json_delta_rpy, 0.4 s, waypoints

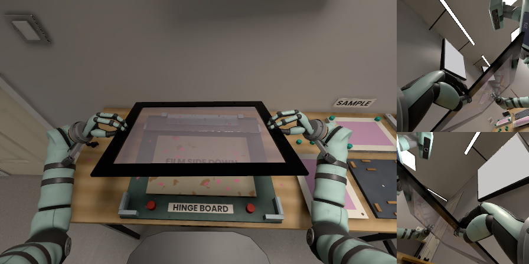R 415 -205 304, -7 96 -28, 27 29 92, 0, tips 13 32 104, 18 44 106, 3 45 105. L 410 214 299, -6 -96 -26, -23 27 -93, 0, tips 15 -34 103, 19 -46 104, 4 -46 103. Base. Head 0 48. Camera 108 2 677, 61 0 -79, 0 -100 0

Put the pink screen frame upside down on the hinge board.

{"right": {"position": {"x": -0.7, "y": -1.0, "z": 0.0}, "rotation": {"roll": -0.8, "pitch": -0.1, "yaw": 0.2}, "thumb": {"thumb_x": 3.5, "thumb_y": 35.9, "thumb_z": -22.9}, "index": {"index_x": -3.2, "index_y": -22.7, "index_z": -12.3}, "middle": {"middle_x": 0.9, "middle_y": -9.1, "middle_z": -4.8}}, "left": {"position": {"x": -0.7, "y": -0.3, "z": 0.8}, "rotation": {"roll": 0.3, "pitch": 0.0, "yaw": -0.1}, "thumb": {"thumb_x": 4.0, "thumb_y": -32.0, "thumb_z": -21.0}, "index": {"index_x": -3.0, "index_y": 17.0, "index_z": -8.0}, "middle": {"middle_x": 0.4, "middle_y": 7.5, "middle_z": -3.8}}, "base": {"forward": 15.0, "left": 6.7, "turn_left": -0.6}, "head": {"pan": -0.1, "tilt": 0.0}}
